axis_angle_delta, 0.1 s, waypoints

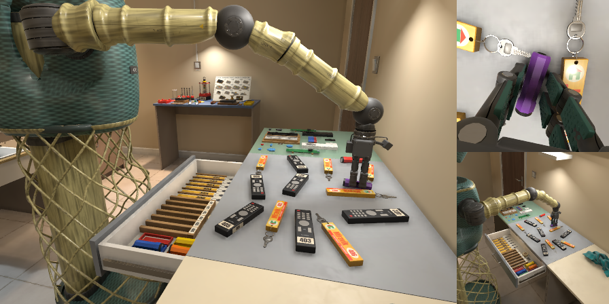R 1004 -128 833, 1 1 -100, -35 -94 -1, 32. Base. Camera 661 -1015 1214, -10 94 -31, 99 10 -1

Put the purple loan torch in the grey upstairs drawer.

position: 0.1 0.0 -0.3; rotation: -0.14 0.18 0.97 0.8
base: 0.0 0.0 0.0
